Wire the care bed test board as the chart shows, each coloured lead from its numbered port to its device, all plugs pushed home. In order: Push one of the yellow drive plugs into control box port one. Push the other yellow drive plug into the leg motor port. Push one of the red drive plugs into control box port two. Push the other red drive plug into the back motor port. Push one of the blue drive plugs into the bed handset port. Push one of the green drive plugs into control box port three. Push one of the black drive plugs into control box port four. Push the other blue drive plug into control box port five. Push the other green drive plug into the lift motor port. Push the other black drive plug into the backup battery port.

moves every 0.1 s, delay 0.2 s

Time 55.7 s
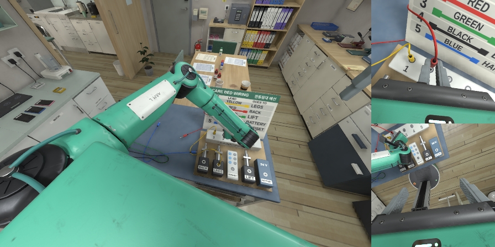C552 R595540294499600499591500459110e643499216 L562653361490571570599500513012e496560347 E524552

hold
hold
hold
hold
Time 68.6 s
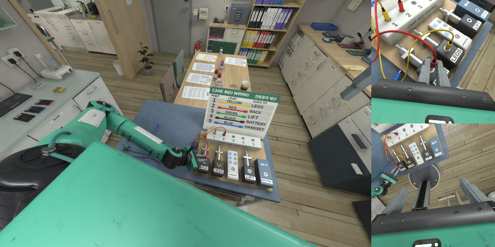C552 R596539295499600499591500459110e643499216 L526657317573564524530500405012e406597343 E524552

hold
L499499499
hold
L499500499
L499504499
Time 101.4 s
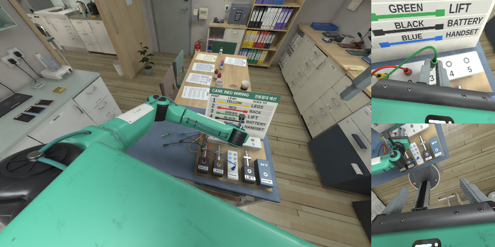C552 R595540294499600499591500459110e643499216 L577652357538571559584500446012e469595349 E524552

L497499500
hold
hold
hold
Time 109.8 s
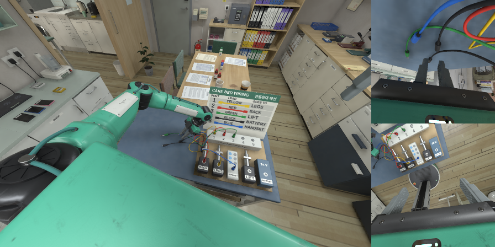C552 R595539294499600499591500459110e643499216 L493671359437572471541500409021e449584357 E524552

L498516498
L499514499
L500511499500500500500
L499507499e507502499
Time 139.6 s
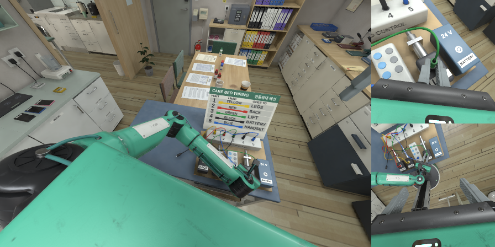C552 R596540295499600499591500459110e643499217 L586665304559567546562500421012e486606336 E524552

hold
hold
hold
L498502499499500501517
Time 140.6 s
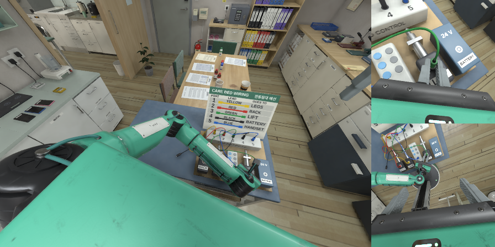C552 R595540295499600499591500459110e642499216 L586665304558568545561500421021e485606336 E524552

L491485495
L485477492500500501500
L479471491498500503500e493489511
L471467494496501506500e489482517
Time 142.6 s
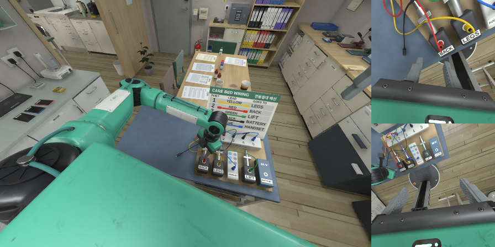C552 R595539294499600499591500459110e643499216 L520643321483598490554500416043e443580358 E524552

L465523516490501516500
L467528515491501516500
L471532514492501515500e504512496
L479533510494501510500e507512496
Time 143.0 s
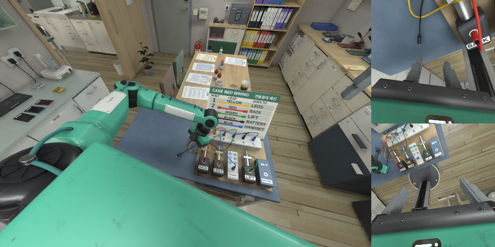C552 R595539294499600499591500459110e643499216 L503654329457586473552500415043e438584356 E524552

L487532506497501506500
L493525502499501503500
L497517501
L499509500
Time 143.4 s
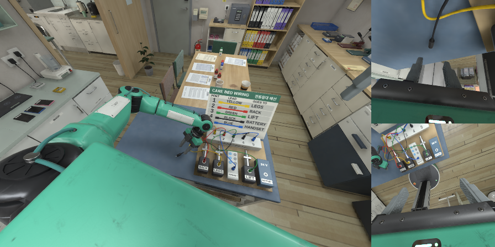C552 R595539294499600499591500459110e643499216 L495667333445577467551500414043e440589355 E524552

hold
hold
L499499499500500500500
L498500499500499500481
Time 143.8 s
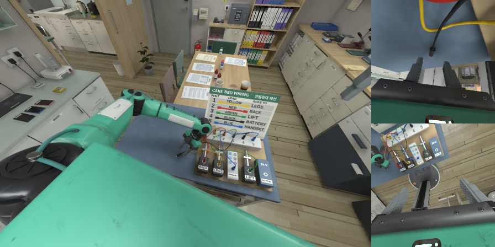C552 R595539294499600499591500459110e643499216 L494672334444576467551500414043e441591354 E524552

L495503498500497500500
L491507497500495499500
L488512496501494499500
L488514496501494499500
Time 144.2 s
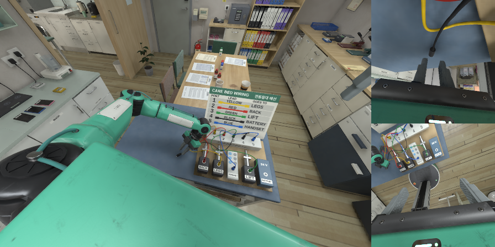C552 R595539294499600499591500459110e643499216 L493673333445576466553500415024e439592354 E524552

L492514497500496499500
L497512499
L500509499
L500506499
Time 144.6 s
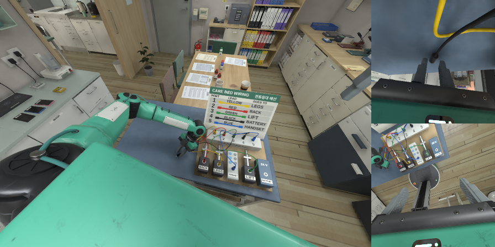C552 R595539294499600499591500459110e643499216 L490680332449577462560500420024e435595352 E524552

L499503499
hold
L499501499501500500475
hold
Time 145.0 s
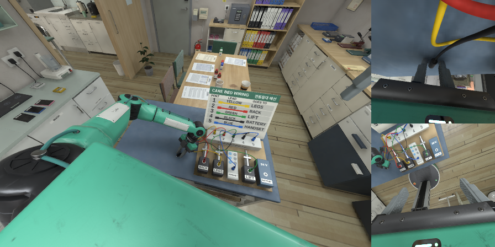C552 R595539294499600499591500459110e643499216 L490681332449577462559500420024e435596352 E524552

hold
hold
hold
hold
L499492500
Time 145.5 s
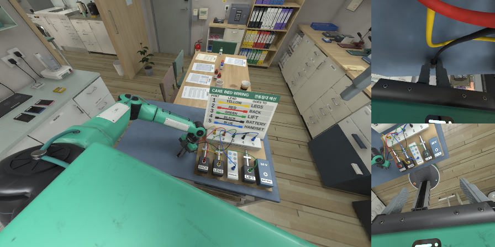C552 R595539295499600499591500459110e643499216 L490681332449577463559500420012e436596352 E524552

L501482499501500499500
L507470497501500497500e497486506
L512463495503500496500e499481508
L521460492505500493500
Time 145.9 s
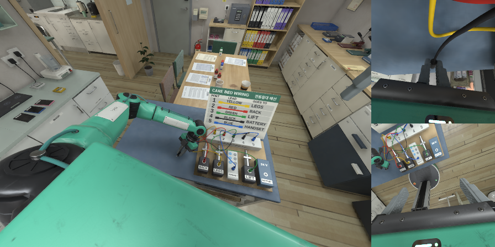C552 R595539295499600499591500459110e643499216 L491676332450578463559500420012e435594352 E524552

L528459490507500491500
L533462489508499489500
L536465489508499488500
L539468488509500487500
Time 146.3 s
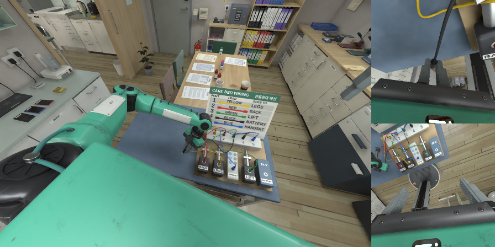C552 R595539294499600499591500459110e643499216 L503657328462588472560501420012e436585356 E524552

L541471487510500486500e522488505
L543476486510500486500e525490504
L544479486510500486500e527493502
L545483486511500485500
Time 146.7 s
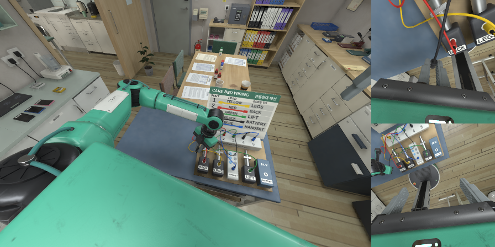C552 R595539294499600499591500459110e643499216 L521644323480597486560500420012e445580358 E524552

L546486486511500484500
L547489486511500484500
L548491486511499485500
L548494486512499485500e536501493
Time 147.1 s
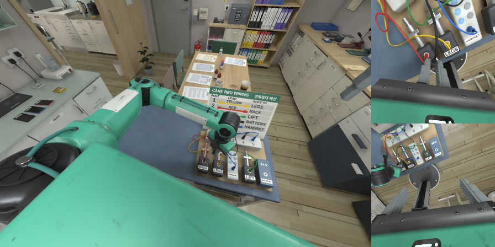C552 R595539294499600499591500459110e643499216 L542638317502600502560500420012e458580357 E524552

L548497486512500484500e535503491
L548499486512500484500e535505489
L547500486511500484500e535507486
L547502486511500484500e534509484
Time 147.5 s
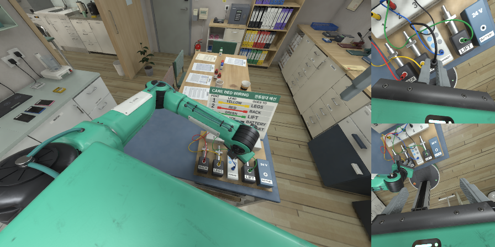C552 R595540294499600499591500459110e643499216 L561637312522596517561501421012e470580354 E524552

L547505486512500485500e535511481
L546508487512500485500e533513479
L546510487511500485500e531514477
L544514487511500485500e530516475
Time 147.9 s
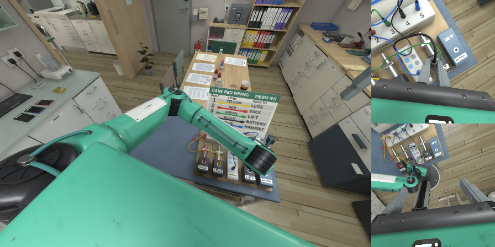C552 R595539295499600499591500459110e642498216 L585639305544583535561501421012e490585345 E524552

L541519488510500486500e527519473
L532525491508500489500e520520475
L520529494506500493500e512519479
L509526497504500496500e505516486
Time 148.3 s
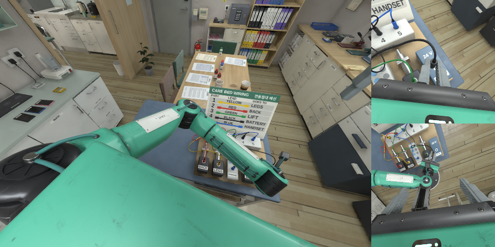C552 R595539295499600499591500459110e642498216 L602646301558568545562500421012e500590336 E524552

L502519499e501511492
L499510500e500505497
hold
hold
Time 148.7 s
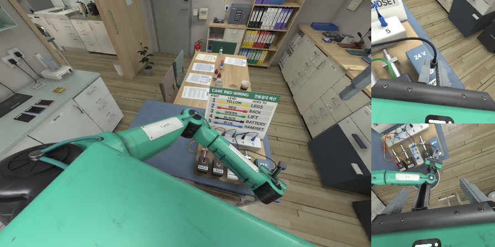C552 R595540295499600499591500459110e642498216 L606656300561563548562500421012e503597330 E524552

hold
L498510500
L498518500499500500500
L498515499
L498507499
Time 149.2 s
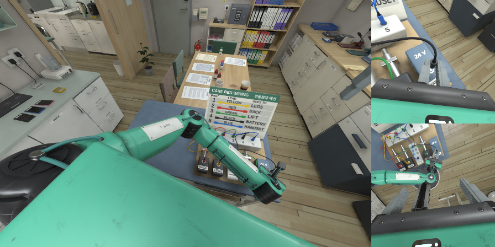C552 R595539295499600499591500459110e642498216 L606658300561563548562501421012e503598329 E524552

L498504499
L498504499
hold
hold
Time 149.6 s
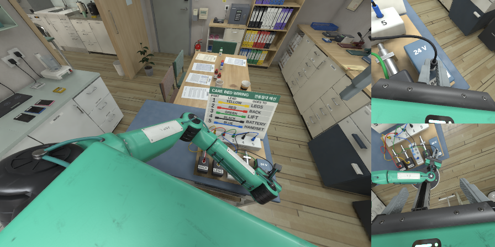C552 R595539295499600499591500459110e642498216 L606662300561563548562500421012e502601328 E524552

hold
L499506500
L499510500e502501498
L498513499
L497515499
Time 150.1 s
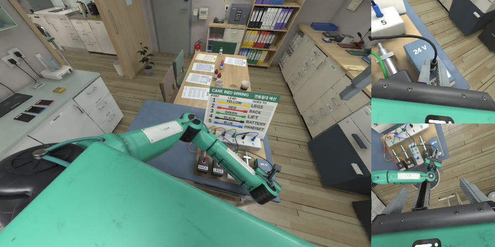C552 R595539295499600499591500459110e642498216 L606663300561563548562500421012e502602327 E524552

L497513499
L497512499
L498508500
L499504500
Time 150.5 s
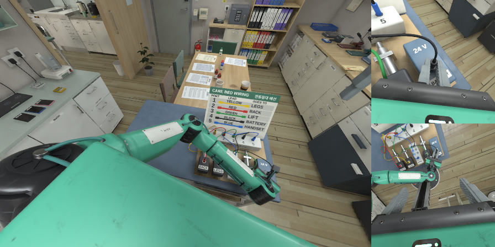C552 R595539295499600499591500459110e643499217 L607664300562561549562500421012e503602327 E524552

L499503500
hold
hold
L499503500500501501517
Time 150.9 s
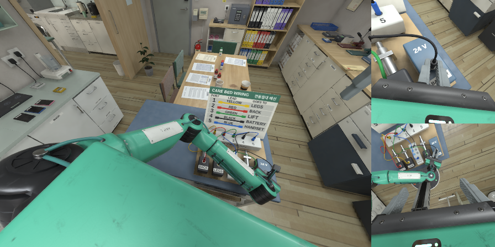C552 R595539295499600499591500459110e642498216 L606664300561563548562500421012e503602327 E524552

L499502500
L499498500
hold
hold
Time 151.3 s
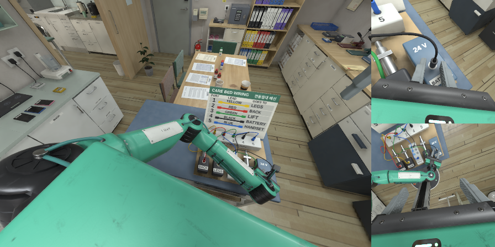C552 R595539295499600499591500459110e642498216 L606665300561564547561501421029e502602327 E524552

L498496499
L495491497500499499500
L490484494e499493506
L484474492500500500500e497488511
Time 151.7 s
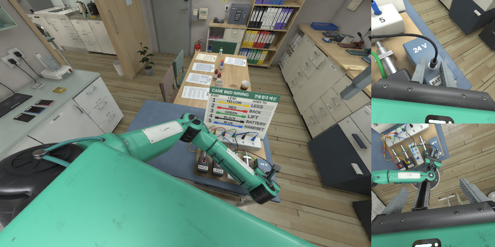C552 R595539295499600499591500459110e642498216 L606664300561564547561500421029e502602327 E524552

L479465494499500502500e493485515
L476462506497499504500e488481521
L476462520495498506500e483476526
L479469535493497509500e478475528
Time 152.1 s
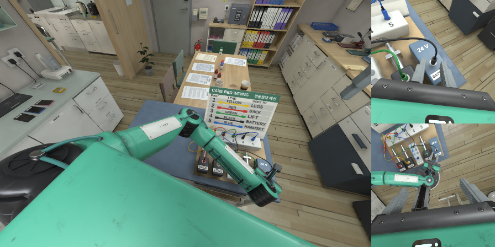C552 R595539295499600499591500459110e642498216 L599652297560565547562500421029e499595335 E524552

L482476544493496510540e476476526
L481480547493495509540e474478524
L476481541493494508540e473481521
L466484519496493504540e474490516
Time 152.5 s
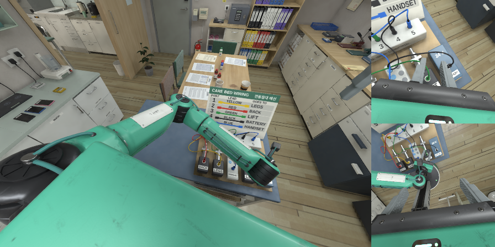C552 R595539295499600499591500459110e642498216 L591640310550575543565500424031e491587343 E524552

L456486495499492501539e478498510
L456489476503492498500e489505503
L459493465505493496500e498511497
L461495460505494495500e503514494
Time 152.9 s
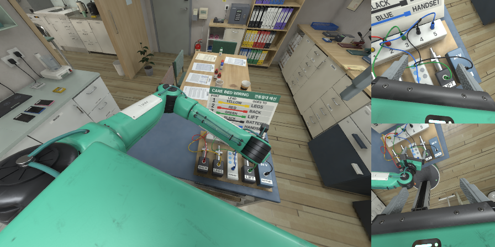C552 R595540294499600499591500459110e642499216 L575633318541581543573500432110e479583350 E524552

L461495462505494496500e508514491
L462495468504494497500e508513491
L464495475503494498500e505512493
L471495484501495499500
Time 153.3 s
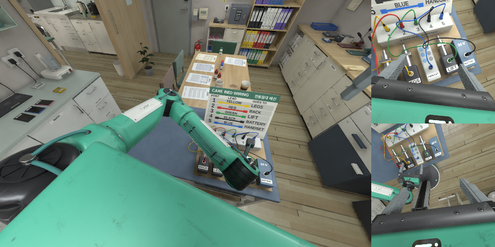C552 R595539295499600499591500459110e642499216 L558630303541575552579500438110e481588348 E524552

L479497491500496500500
L488499496
hold
hold
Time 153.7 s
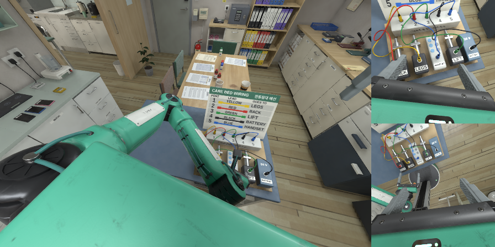C552 R595540295499600499591500459110e643499216 L548629297539573556582500443110e482591347 E524552

L499499499
hold
hold
hold
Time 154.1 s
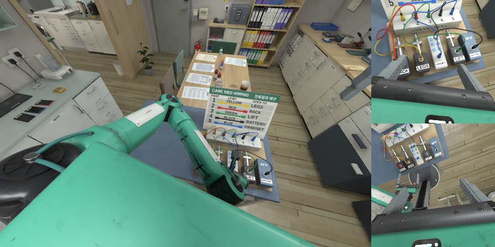C552 R595540295499600499591500459110e642499216 L547629297538573556583500444110e482592346 E524552

hold
hold
hold
hold
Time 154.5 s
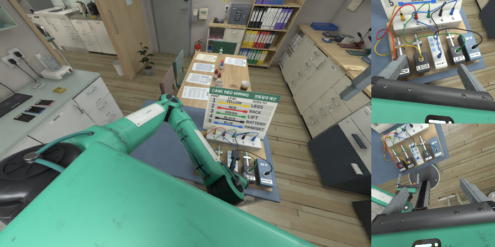C552 R595540295499600499591500459110e643499216 L547629297538573556583500444110e482592346 E524552

hold
hold
hold
hold
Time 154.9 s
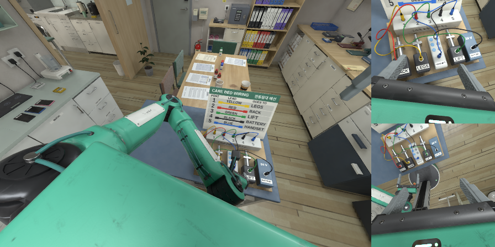C552 R595540295499600499591500459110e643499216 L547629297538573556583500444110e482592346 E524552

done
